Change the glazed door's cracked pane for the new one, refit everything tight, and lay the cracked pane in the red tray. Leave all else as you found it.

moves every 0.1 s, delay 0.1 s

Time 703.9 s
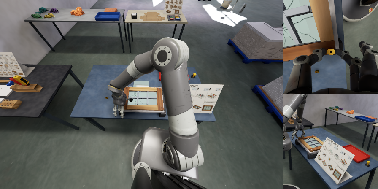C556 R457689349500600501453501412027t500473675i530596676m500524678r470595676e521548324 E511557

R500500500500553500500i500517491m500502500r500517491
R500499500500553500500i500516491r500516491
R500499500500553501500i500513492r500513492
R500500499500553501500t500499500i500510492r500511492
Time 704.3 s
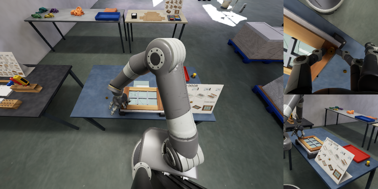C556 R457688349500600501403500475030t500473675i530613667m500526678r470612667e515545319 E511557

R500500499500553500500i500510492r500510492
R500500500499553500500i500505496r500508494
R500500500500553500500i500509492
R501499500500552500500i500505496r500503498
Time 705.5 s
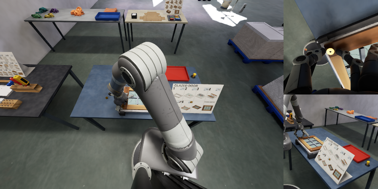C556 R457689349500600500563500577029t500473675i530622660m500525678r470625657e496542302 E511557

R500499500500540500500t500504500i500503497m500495500
R500499501501518500500t500498500m500495500
Rt500503499m500496499
Rt500510497i500501499m500488495r500495504
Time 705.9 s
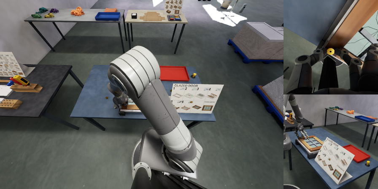C556 R457688349500600500587500549022t500475676i530621660m500520678r470625657e493542299 E511557

Rt500517494i500497502m500480491r500493506
R500500500500487500500t500518493i500494505m500478490r500493506
R501500500500465500500t500518493i500493505m500478490r500492506
R501499500500451500500i500495503r500492506
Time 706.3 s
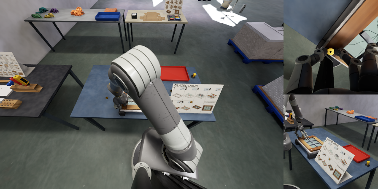C556 R457689349500600501572499570018t500478675i530613667m500519677r470617663e495542301 E511557

R501499500500447500500t500517494i500496503r500492506
R501499500500446500500i500493504r500492505
R501498500499447500500i500493504r500492505
R501498500499447500500i500496502r500492505
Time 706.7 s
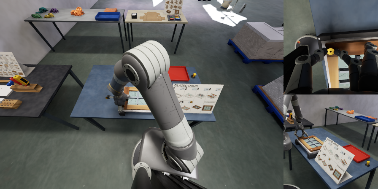C556 R457688349500600500497500600018t500478676i530605672m500520677r470607670e502542307 E511557

R501499500500447500500i500495502m500477491r500492505
R501499500500447500500i500495503r500493504
R501499500500447500500i500494503r500496502
R501499501500446500500i500495502m500476490
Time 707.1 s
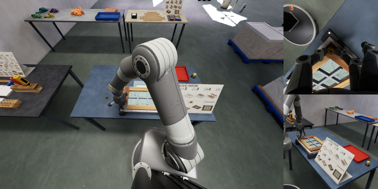C556 R457688348500600500424499565018t500479676i530600674m500520678r470599675e508542312 E511557

R501499501500446500500
R501499500500447499500i500497501r500498500
R501499500500447499500
R500499500500447500500t500515494r500498501
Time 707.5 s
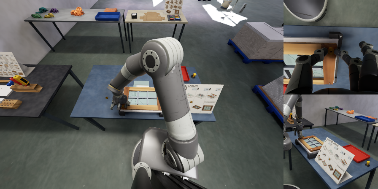C556 R457688349500600501401500487018t500479675i530595676m500520678r470596675e514544318 E511557

R501500500500447500500
R501500500500448500500
R500499500500448500500
R500499500500447500500
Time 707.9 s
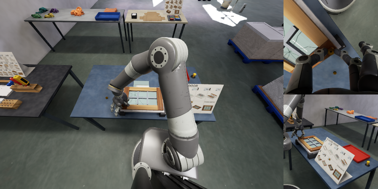C556 R457688349500600500443500418018t500479675i530595676m500520678r470596676e521547323 E511557

R500499500500448499500
R500499500500450500500
R500499500500450500500
R501499500500458500500
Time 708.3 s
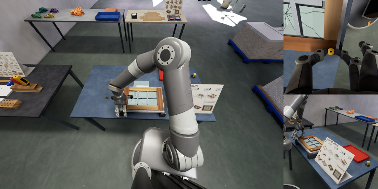C556 R457687349500600500520500402018t500479675i530595676m500520678r470596676e526550328 E511557

R500499500500478500500
hold
R500500500500500500500
hold
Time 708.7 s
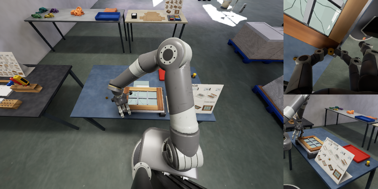C556 R457687349500600500539500408018t500479675i530595676m500520678r470596676e527551329 E511557

R500497500
R500491499t500514494m500477490r500499500
R499485500500502500500
R497481501500506500500
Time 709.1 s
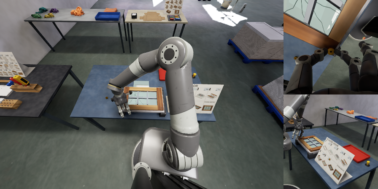C556 R457684349500600500537500407018t500479675i530595676m500520678r470595676e528549328 E511557

R495484502500513500500t500514495m500478491
R494492502500525500500
R493499502500533500500
R491503502500536500500
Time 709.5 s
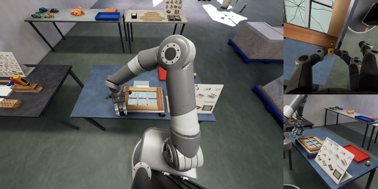C556 R454680350500600500503500400018t500479675i530595676m500520678r470595676e525547324 E511557

R490503502500536500500
R490503503500536500500
R491503503500536500500
R491503503500536500500
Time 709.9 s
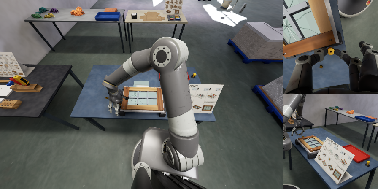C556 R450681351500600500448500414018t500479675i530595676m500520678r470595676e519547323 E511557

R491502502500536500500
R490502502500536500500
R490503503501536501500
R490503503501536501500
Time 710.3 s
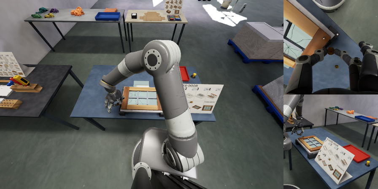C556 R445683352500600500410500456018t500479675i530595676m500520678r470595676e512548321 E511557

R490502502500536500500
R491503502500536500500
R491503503500536500500
R491503502500536500500
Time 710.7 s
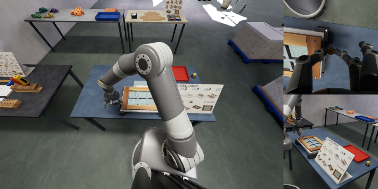C556 R441684354500600500401500511018t500479675i530595676m500520678r470595676e506549319 E511557

R491503502500536501500
R492504502500536501500
R493504502500536500500
R493504502500536500500
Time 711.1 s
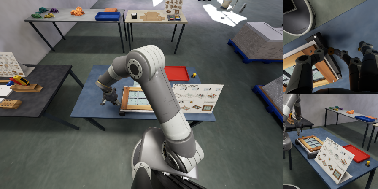C556 R437686355500600500423500563018t500479675i530595676m500520678r470595676e499550316 E511557

R494505501500536500500
R494506502501536501500
R493515502501530501500
R491535502500515500500
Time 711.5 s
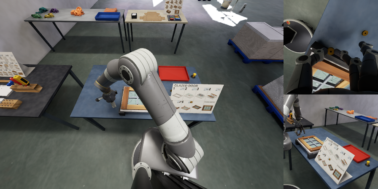C556 R434690356500600500466500594018t500479675i530595676m500520678r470595676e493553314 E511557

R492549502500504500500
R496547501
R499535500
R501523499
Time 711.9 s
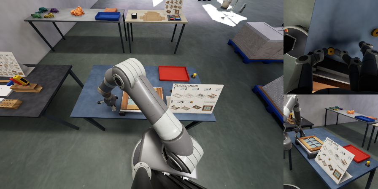C556 R432709356500600500469500595018t500479675i530595676m500520678r470595676e485566319 E511557

R500513500
R500505500
hold
hold
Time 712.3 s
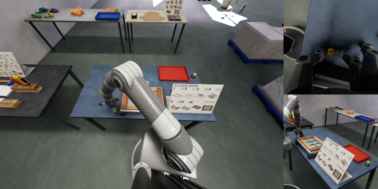C556 R432713356500600500469500595018t500479675i530595676m500520678r470595676e484568320 E511557

hold
Rt500508497m500486495
R500500500500501500500t500501499m500498499
Rt500499500m500501500
R501499500500500500500t500498500m500502500
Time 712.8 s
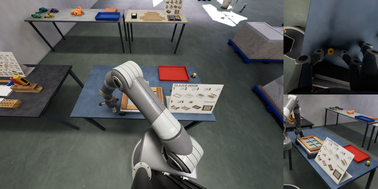C556 R432713356500600500470500595021t500478675i530595676m500522678r470595676e484568320 E511557

R501492500500499500500t500496500m500503500
R500482500t500493500i500505497m500505500r500505497
R500471500t500491500i500516491m500508500r500516491
R500465500i500520488m500506500r500520488
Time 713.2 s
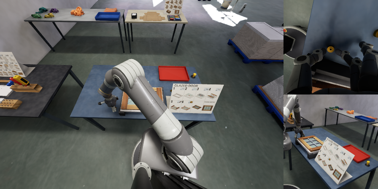C556 R432705356500600501469499595032t500471676i530600673m500527678r470600673e486563318 E511557

R500469500i500519488r500519488
R500479499i500512492r500515489
R500490500i500509494r500509493
Ri500506495r500506495
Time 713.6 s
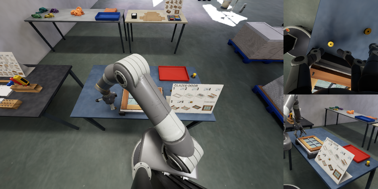C556 R432696356500600500469499595040t500467676i530620661m500530678r470621660e489557315 E511557

hold
Ri500502498r500502498
Rr500501499
Rt500491503i500496503m500509502r500496503
Rt500472506i500486511m500527505r500485511
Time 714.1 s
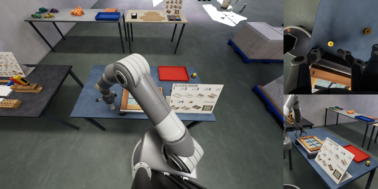C556 R432696356500600500469500595040t500467676i530624658m500531678r470624657e489557315 E511557

Rt500453504i500474517m500542503r500474518
Rt500450498i500472517m500549498r500472517
Rt500464495i500479511m500535495r500480511
Rt500480494m500519495r500489505
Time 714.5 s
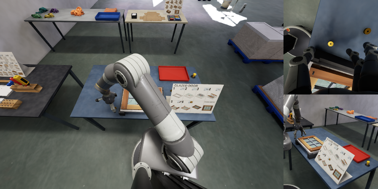C556 R432696356500600500469500595135t500421680i530597675m500579682r470597675e489557315 E511557

Rt500490497
Rt500496498
R500498500t500503499i500496500m500496500r500495500
R501488500t500512499i500488500m500488500r500488500
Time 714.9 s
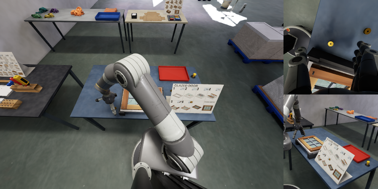C556 R432696356500600500469500595152t500408677i530590678m500590678r470591678e490557315 E511557

R504478501500499500500t500510499i500489500m500488500r500488500
R512473504500490500500t500509499i500489499m500489499r500489499
R519475508500480500500t500508500i500489500m500489500r500489500
R522483510500472500500t500507500i500489500m500488500r500488500
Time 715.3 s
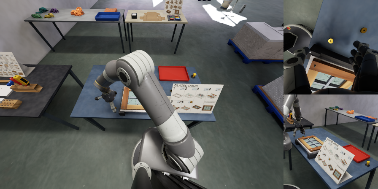C556 R435686358500600501459499591131t500420676i530576678m500575678r470575678e497550314 E511557

R523490510500466499500t500507500i500488500m500488500r500488500
R526494511500464499500t500507500i500489500m500488500r500488500
R528494512499463499500t500508500i500489500m500488500r500488500
R530494513499463500500t500508499i500488500m500488500r500488500
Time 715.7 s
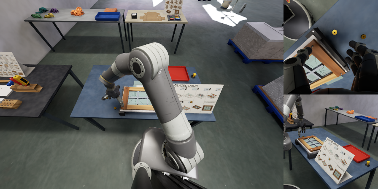C556 R447682362500600501418499558108t500429676i530562678m500560678r470561678e508547318 E511557

R529496512500465500500t500509499i500488500m500495500r500489500
R524504510500471499500t500510500i500495500m500495500r500495500
R517513507500478499500t500511500i500496500m500496500r500496500
R509523504500488500500t500511500
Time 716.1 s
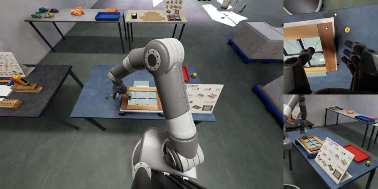C556 R458682367500600501401500512090t500438676i530550678m500551678r470550678e516547322 E511557

R503527501t500500499i500499500m500499500r500499500
R500521500t500504500i500495500m500496500r500496500
R499513500t500505500i500499500m500499500r500499500
R500506500t500505500
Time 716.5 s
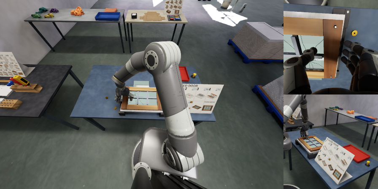C556 R459692367500600500400500505080t500444676i530547678m500548678r470547678e515552326 E511557

Rt500501500i500500499m500499500
Rt500502500i500501500m500501500r500501500
R500500499
Rt500504500i500496500m500496500r500496500
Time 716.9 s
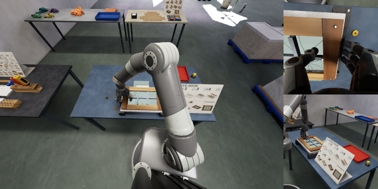C556 R459693367500600501400500505076t500448676i530548678m500548678r470547678e514552326 E511557

Rt500505500i500495500m500495500r500495500
R500500500499500499500t500505500i500495500m500495500r500495500
Rt500505500i500495500m500495500r500495500
Rt500505500i500495500m500495500r500495500
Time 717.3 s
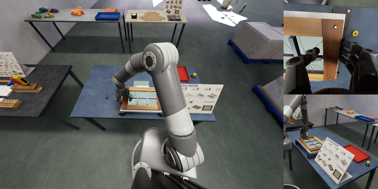C556 R459693367501600500400501505066t500453676i530543678m500543678r470542678e514552326 E511557

R500501499t500505500i500495500m500495500r500495500
Rt500505500i500495500m500495500r500495500
Rt500505500i500495500m500495500r500495500
Rt500505500i500495500m500495500r500495500
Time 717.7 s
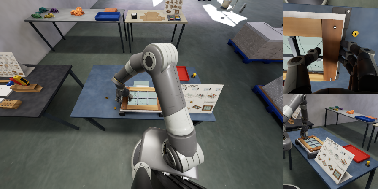C556 R459693367501600500400501505055t500458676i530537678m500537678r470537678e514552326 E511557

Rt500505500i500495500m500495500r500500499
Rt500505500i500499500m500500499r500501500
Rt500501500m500499500r500499500
Rt500513497i500493498m500493498r500492499
Rt500525492i500485496m500485497r500485497
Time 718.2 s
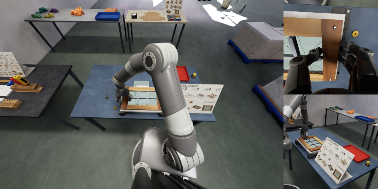C556 R459693367501600500400501505050t500462676i530535678m500535678r470536678e514552326 E511557

R501499500500499500500t500534487i500480495m500480495r500481495
R501499500
Rt500533488i500479495m500479495r500481495
R500498500
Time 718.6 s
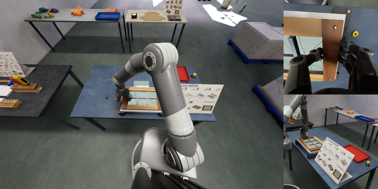C556 R459693367501600500400501505047t500465675i530534678m500534678r470534678e514552326 E511557

R500492500r500480495
R500484500
R501479500
R501477499
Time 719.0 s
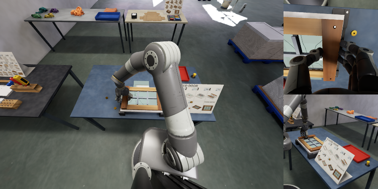C556 R459687367501600500400501505046t500464675i530534678m500534678r470534678e516549324 E511557

R501470501
R506465504500502500500
R522474512500509500500
R539487521500517500500
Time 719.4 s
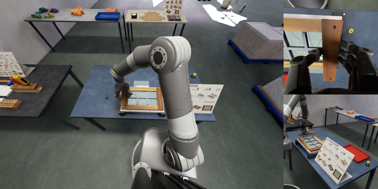C556 R464674370500600500401500511046t500464675i530534678m500534678r470534678e521543319 E511557

R548496528500521500500
R551500529500521500500
R552502528500521500500
R552501528500521500500
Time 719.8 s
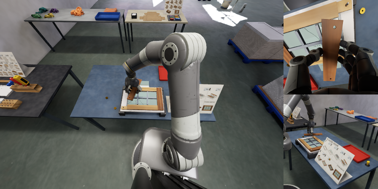C556 R486674381500600500409500542046t500464675i530534678m500534678r470534678e530541319 E511557

R552501528500521499500
R552501528500521499500
R551501528500521500500
R552501529501522500500
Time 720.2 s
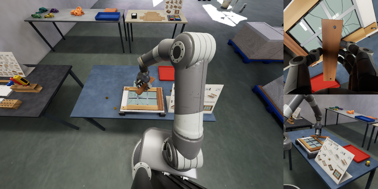C556 R510675394500600499428501569046t500464675i530534678m500534678r470534678e538543323 E511557

R552501529501522499500
R551501528501521499500
R551502528501521500500
R552501528500521500500
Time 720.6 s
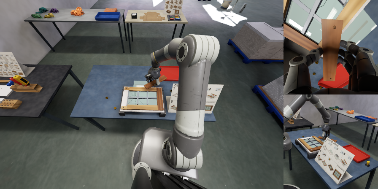C556 R533675406500600500456500590046t500464675i530534678m500534678r470534678e545548327 E511557

R552501528500521500500
R551502528501522499500
R550505527501524499500
R546510525501525500500
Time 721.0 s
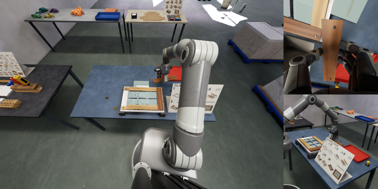C556 R556677418500600499489501599046t500464675i530534678m500534678r470534678e552556334 E511557

R537526521501516500500
R526543515501505499500
R513553507
R503555502
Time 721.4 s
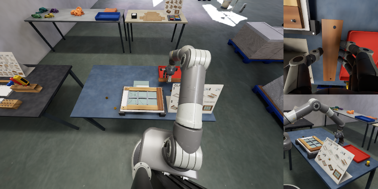C556 R569694425500600499505501600046t500464675i530534678m500534678r470534678e557571343 E511557

R499547499
R499537499
R499525499
R499515499
